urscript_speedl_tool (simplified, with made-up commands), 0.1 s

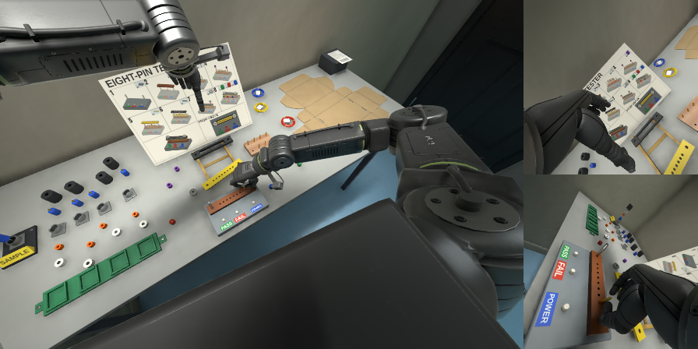R -59 568 290, -8 100 -1, -100 -8 -3, 6, tips 14 26 91, 15 53 92, 6 36 62, -8 34 55, -18 33 50. L -165 313 420, 0 100 0, 40 0 -91, 81, tips 13 10 103, 18 -89 104, 3 -90 105, -11 -90 102, -24 -88 86. Base. Camera 1433, 0 86 51, 100 0 0

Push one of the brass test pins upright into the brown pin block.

right: speedl(in_tool([0.002, -0.001, 0.006, 0.00, 0.00, 0.00]), a=5)
right: rq_move(237)
right: set_thumb([0.000, 0.000, 0.000])
right: set_index([0.000, 0.000, 0.000])
right: set_middle([0.000, 0.000, 0.000])
right: set_ring([0.000, 0.000, 0.000])
right: set_little([0.000, 0.000, 0.000])
left: speedl(in_tool([0.000, 0.000, 0.000, 0.00, 0.00, 0.00]), a=5)
left: rq_move(0)
left: set_thumb([0.000, 0.000, 0.000])
left: set_index([0.000, 0.000, 0.000])
left: set_middle([0.000, 0.000, 0.000])
left: set_ring([0.000, 0.000, 0.000])
left: set_little([0.000, 0.000, 0.000])
set_base([0.000, 0.000, 0.00])
